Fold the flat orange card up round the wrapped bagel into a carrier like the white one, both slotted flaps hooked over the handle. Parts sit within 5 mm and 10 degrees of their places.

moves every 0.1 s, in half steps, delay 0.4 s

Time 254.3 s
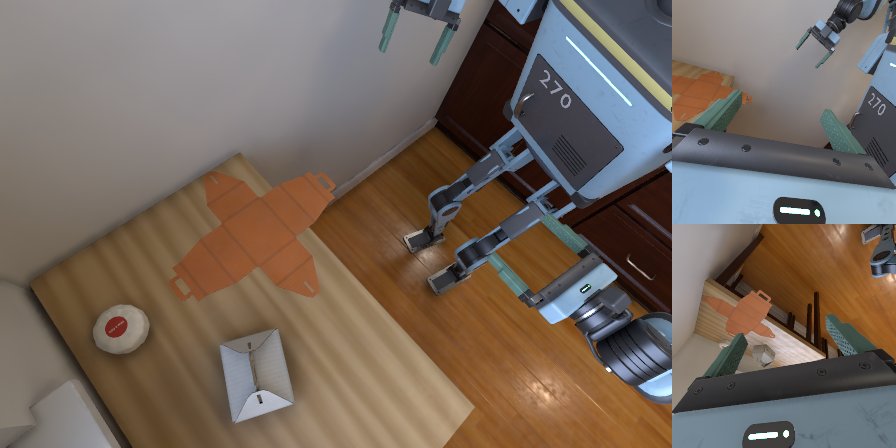C565 R551634407481591464597523507110e591542485 L589631307446513583583488555110e687659266

hold
B501501498
B505505494
B510509489
B515514483
B519519478
B523523473
B527526469
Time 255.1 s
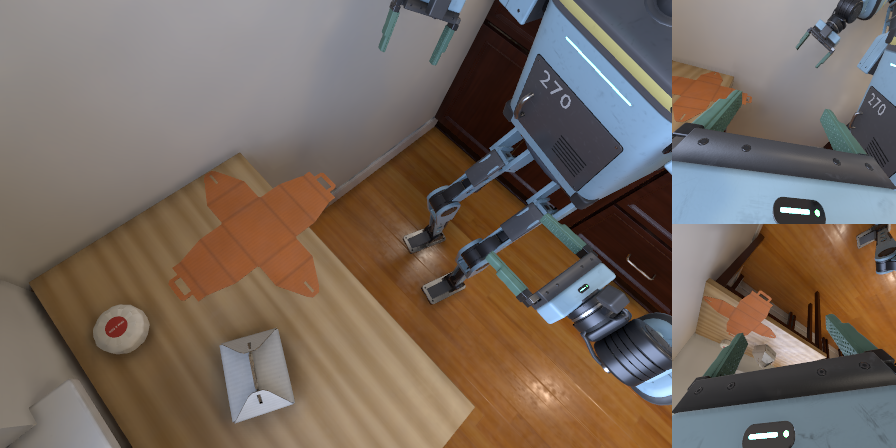C565 R551634407480591464597523505110e591542484 L586631306448513584584488554110e684659263

B531529464
B535531461
B537533459
B538535457
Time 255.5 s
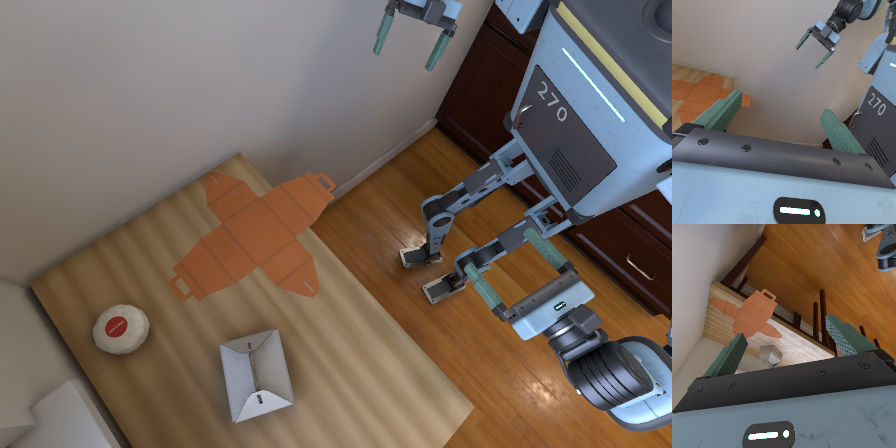C565 R547634403477591466597523497110e593542477 L575631299454513588587488547110e669659249

B539536455
B539536454
B539536455
B539535456
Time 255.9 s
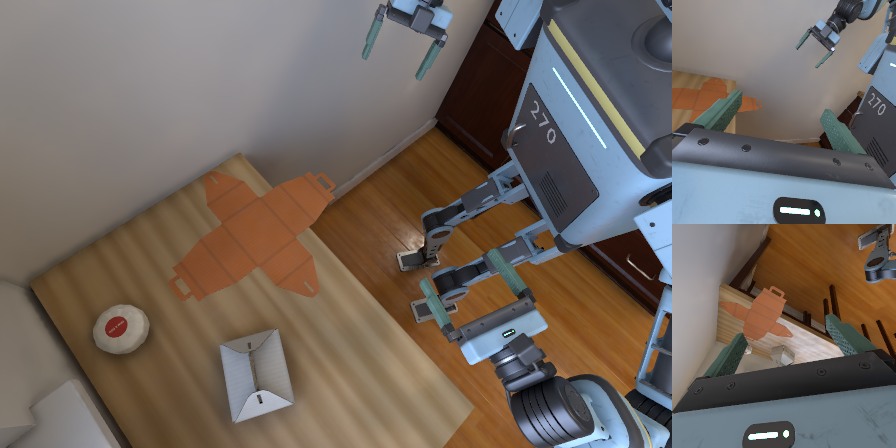C565 R540634397473591469596523486110e596542465 L555631291466513593593488536110e642659230

B538534457
B535532460
B532530463
B529527467
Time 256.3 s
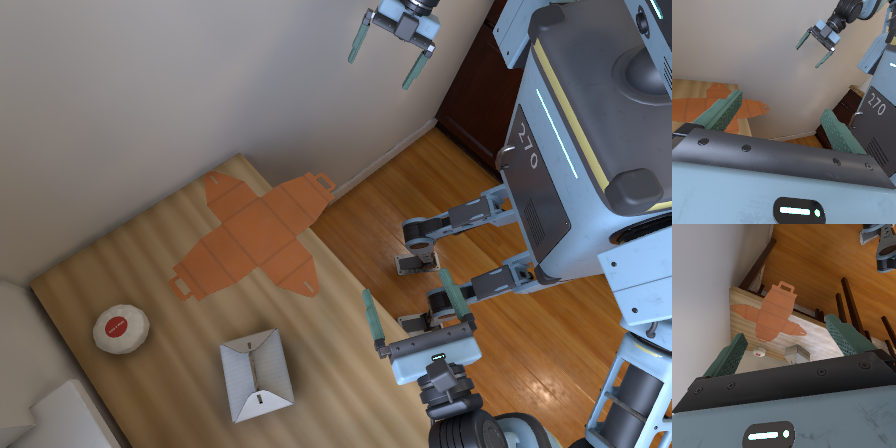C565 R533634392469591473593523473110e597542452 L533631285479513597597488523110e611659213

B525523471
B521520475
B516516481
B511512486
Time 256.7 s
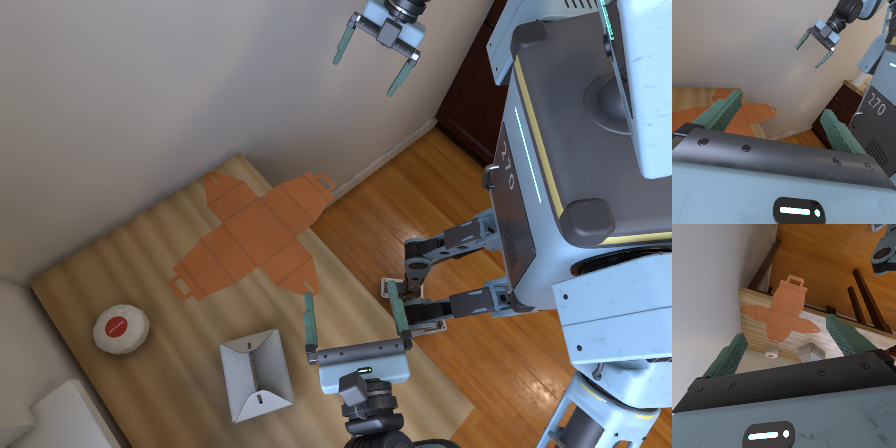C565 R526634389467591477590523462110e596542441 L514631283490513599599488512110e584659202

B507507492
hold
hold
hold
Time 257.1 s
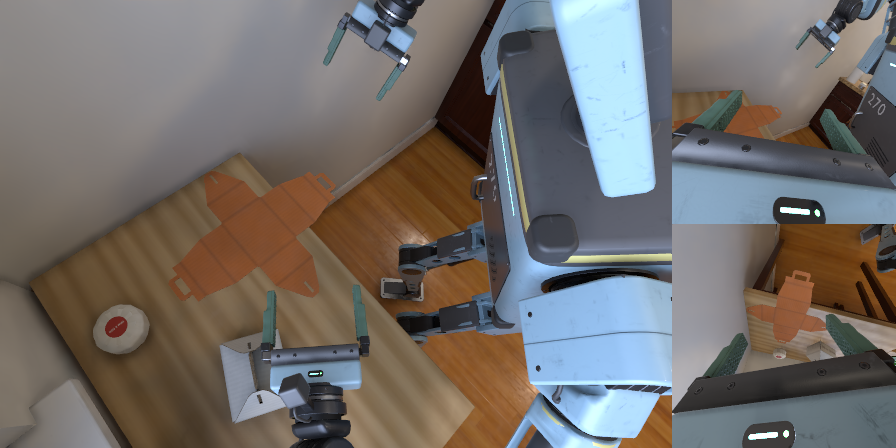C565 R522634387465591479587523457110e595542436 L503631282496513599599488506110e568659198

hold
hold
hold
hold
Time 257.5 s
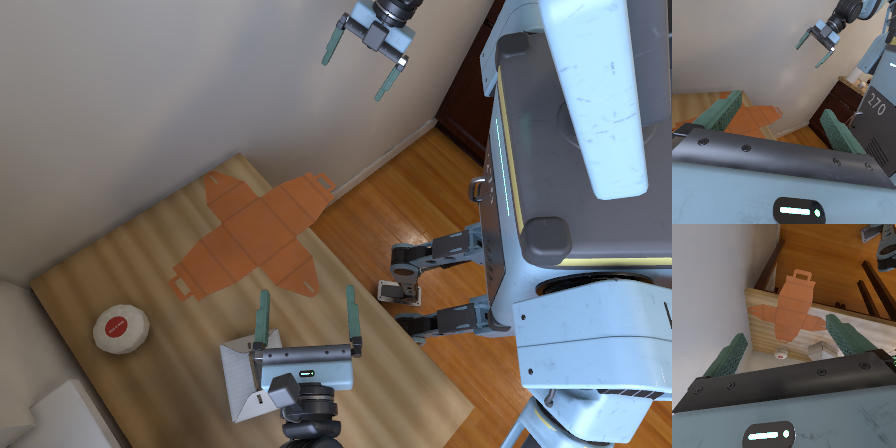C565 R522634388465591479587523456110e595542435 L503631282496513599599488505110e567659197

hold
hold
hold
R500500502502496500500
R499498506502494502500
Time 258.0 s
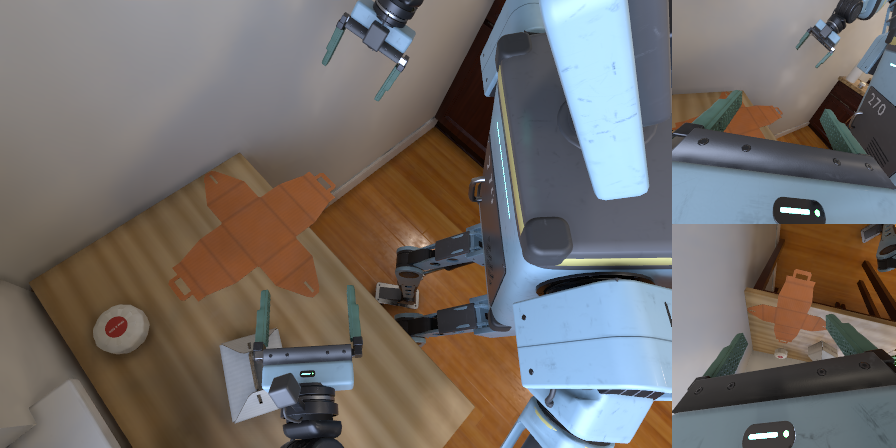C565 R522634388465591479587523456110e595542435 L503631282496513599599488506110e567659197

R499498508504492504500
R501498510504488504500
R501498512506484505500
R499498516507482507500e511512517
R498500518507480507500e513512515
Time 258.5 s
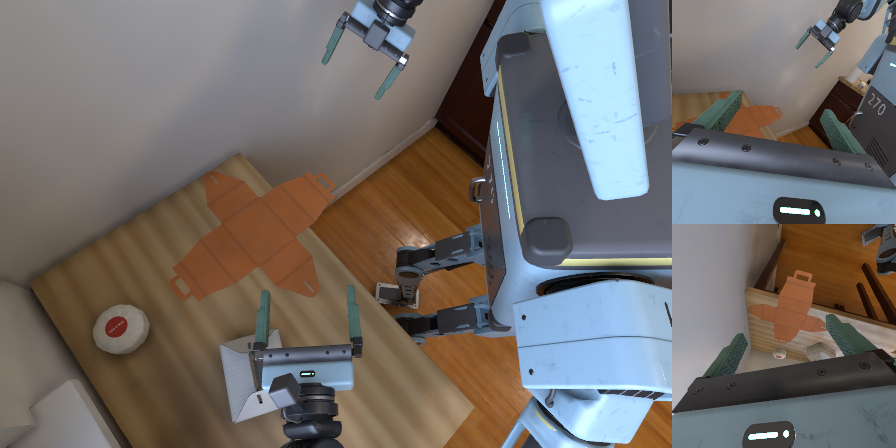C565 R522634389464591479589526461110e596543436 L503631282496513599599488506110e567659197

R500500518507476507500
R500500520509474509500
R500498522511472511500
R502500522513468511500
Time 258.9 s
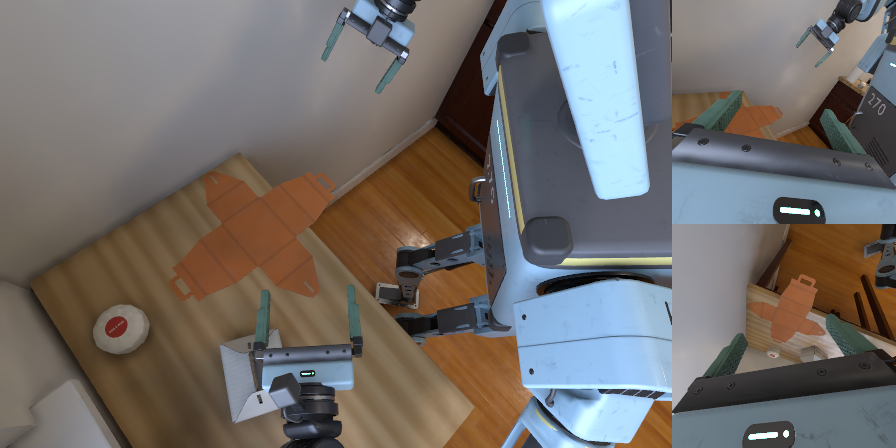C565 R522634392464591478591531474110e598546440 L503631282496513599599488506110e567659197

R502502522515466511500e516528528
R500504524515464511500e514530525
R500506524515462511500e515538529
R500510522517460512500
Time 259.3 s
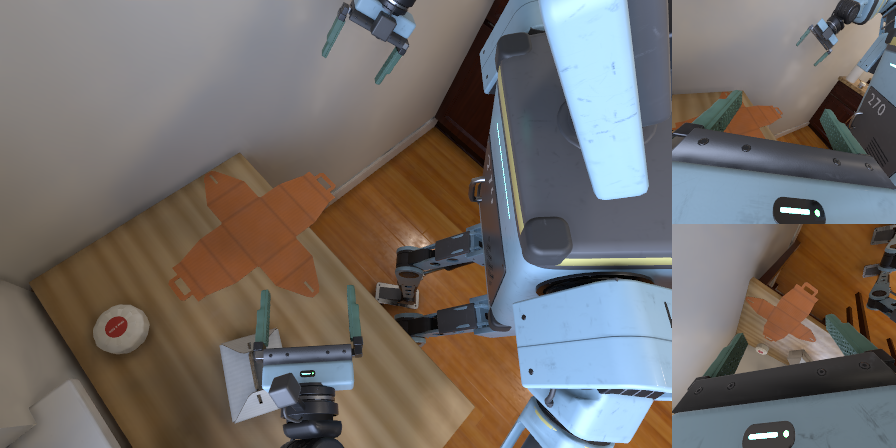C565 R522634396462590477592538496110e602553447 L503631282496513599599488506110e567659197

R500510522517458514500
R502512522519454514500
R500514520519452516500e511556531
R499516516521452516500e509560531
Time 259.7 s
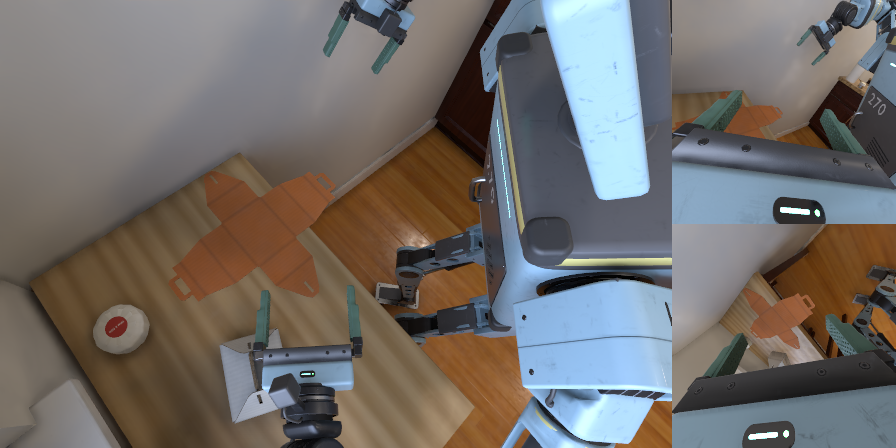C565 R522635401460589476585545527110e605561453 L503631282496513599599488506110e567659197

R499518514521450516500e505562529
R499520512523448516500e504562526
R497522510523448516500e500564524
R497526508523446516500e494568520
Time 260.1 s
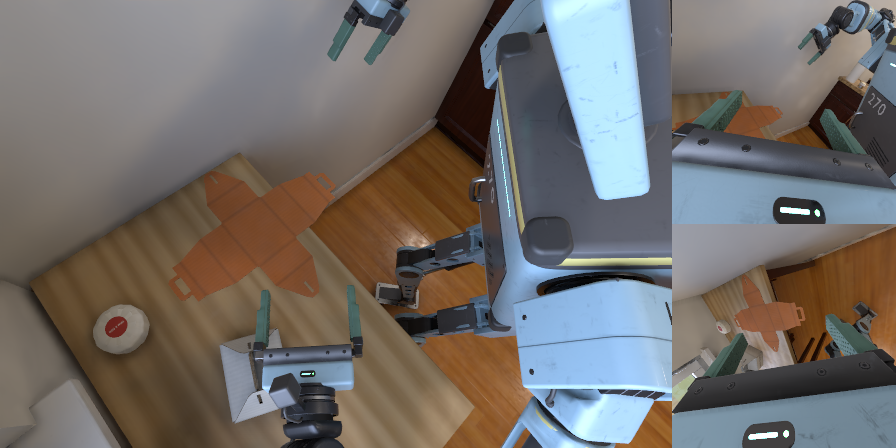C565 R522638405459588474564548560110e608573460 L503631282496513599599488506110e567659197

R494524503522444518500e494568518
R492524499524444518500e490570517
R492526495524442520500e485568511
R491526491524442520500e483568509
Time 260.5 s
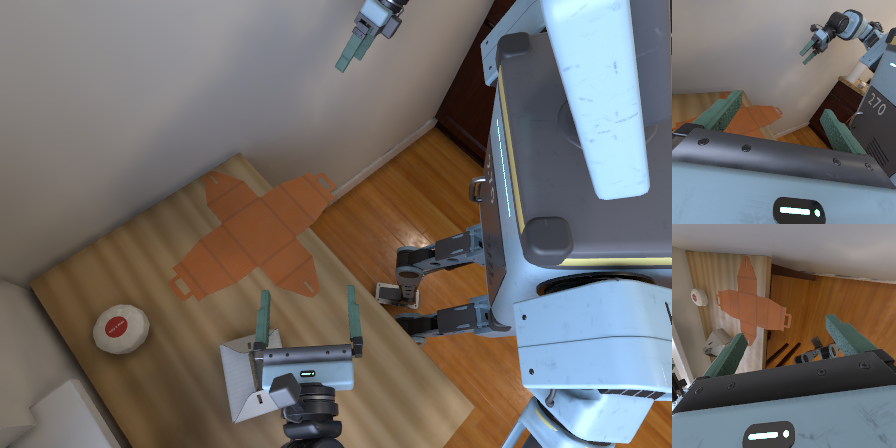C565 R522643407459587472529541586110e608587465 L503631282496513599599488506110e567659197

R491526487524442520500e479566508
R489524485524442520500
R488524481524442520500
R486524479524442520500
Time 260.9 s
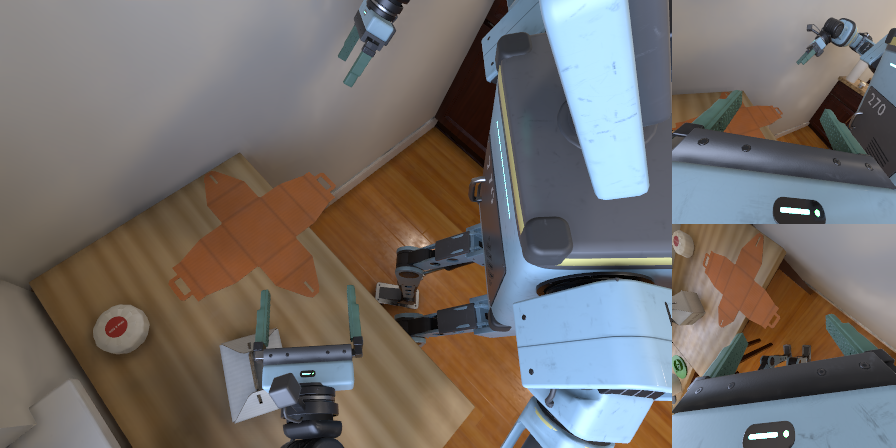C565 R520649406459586469484526595110e605602468 L503631282496513599599488506110e567659197

R486522475526442520500
R486520473526442522500e465556489
R485518471524444522500e465546487
R485516469522446520500e463546485
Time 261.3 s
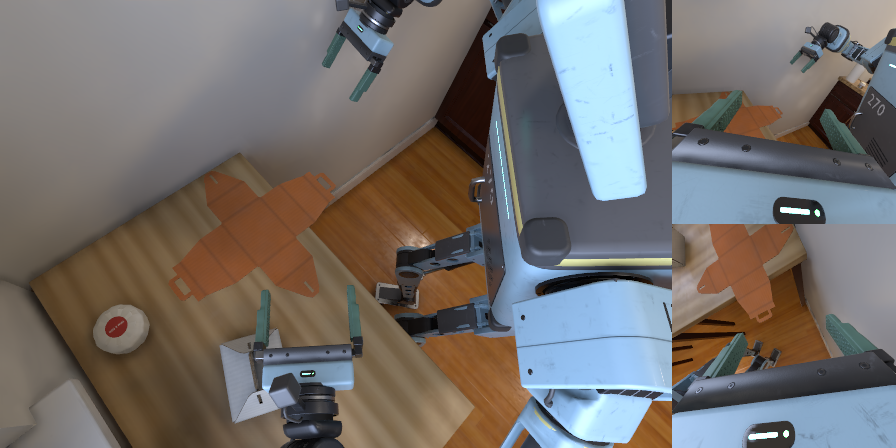C565 R517654402460586467442505581110e599616468 L503631282496513599599488506110e567659197

R485514467522446520500e461548482
R487512467522448520500e464544481
R487510467522452520500e464540481
R487508467520452520500e464536479
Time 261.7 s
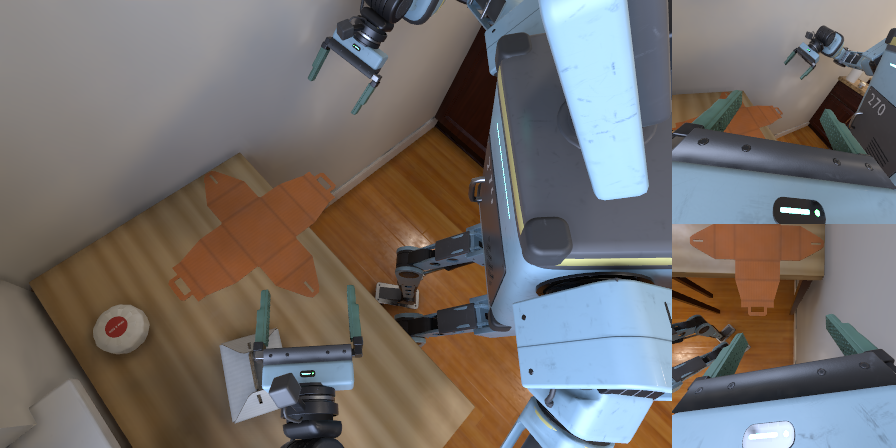C565 R514658396461585465415481549110e592628465 L503631282496513599599488506110e567659197

R487506467520454518500e464534479
R487504469518458518500e466528479
R489504469518460518500e468526479
R491502469516462518500e470524479
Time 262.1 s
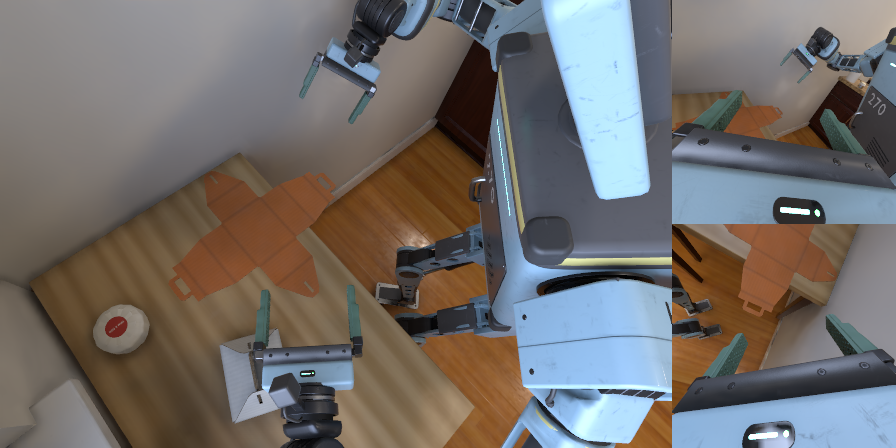C565 R511660388462585464408463510110e583637461 L503631282496513599599488506110e567659197

R493500471517466516500e472520479
R492500475515470513500e474518480
R492500475513472513500e478514482
R494500479511476511500e479512484
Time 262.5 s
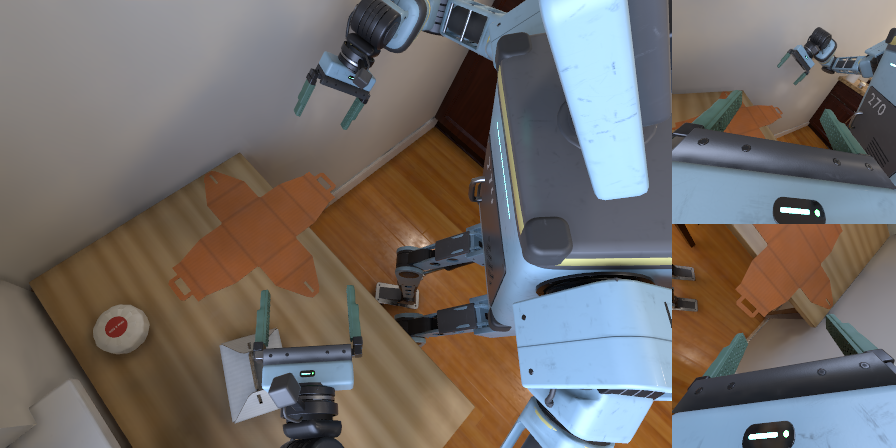C565 R509661382462585464416452477110e576643456 L503631282496513599599488506110e567659197

R496498482509480509500e481510486
R495500484507482507500e485508489
R497500488507486507500e489506491
R499500492506490505500e491506493
